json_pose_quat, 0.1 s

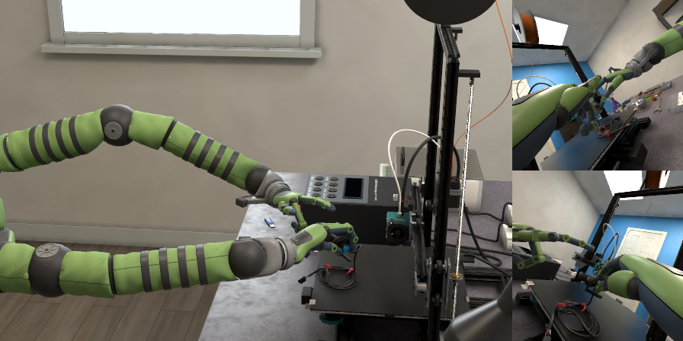R 989 -48 904, 46 52 -72, 60 41 68, 9, tips 20 67 140, 23 93 144, 6 90 145. L 927 62 887, 46 -59 -66, -42 51 -75, 0, tips 65 -121 84, 18 -26 78, 4 -174 118. Camera 1066 -1643 1732, -14 92 -36, 99 14 -1
{"right": {"position": [0.989, -0.048, 0.904], "rotation": [0.100, 0.404, 0.834, 0.362], "gripper": 0.009, "thumb": [0.020, 0.067, 0.140], "index": [0.023, 0.093, 0.144], "middle": [0.006, 0.090, 0.145]}, "left": {"position": [0.927, 0.062, 0.887], "rotation": [0.129, -0.302, 0.860, -0.391], "gripper": 0.000, "thumb": [0.065, -0.121, 0.084], "index": [0.018, -0.026, 0.078], "middle": [0.004, -0.174, 0.118]}}

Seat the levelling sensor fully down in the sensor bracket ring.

{"right": {"position": [0.984, -0.047, 0.904], "rotation": [0.090, 0.396, 0.834, 0.374], "gripper": 0.000, "thumb": [0.022, 0.089, 0.130], "index": [0.022, 0.077, 0.143], "middle": [0.006, 0.079, 0.143]}, "left": {"position": [0.932, 0.057, 0.907], "rotation": [0.153, -0.302, 0.813, -0.473], "thumb": [0.065, -0.121, 0.085]}}
